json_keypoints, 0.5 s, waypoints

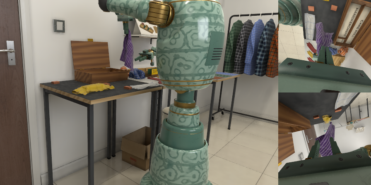R 488 -128 976, 0 95 -30, -100 0 -1, 34. L 492 5 1168, 3 -17 -98, 100 -5 4, 2. Base. Camera -597 1108 1094, 64 -74 -22, -75 -66 4
{"right": {"points": [487.5, -242.6, 1012.2, 514.5, -128.1, 976.3, 460.7, -128.2, 975.9]}, "left": {"points": [488.8, 25.7, 1285.9, 503.0, 4.2, 1168.2, 481.3, 5.2, 1167.4]}, "base": [0.0, 0.0, 0.000]}

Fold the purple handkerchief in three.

{"right": {"points": [485.3, -244.6, 1011.3, 511.3, -129.6, 976.3, 457.5, -130.1, 976.1]}, "left": {"points": [490.0, 27.6, 1284.0, 501.0, 4.0, 1166.3, 479.1, 10.8, 1165.1]}, "base": [0.0, -0.1, 0.000]}
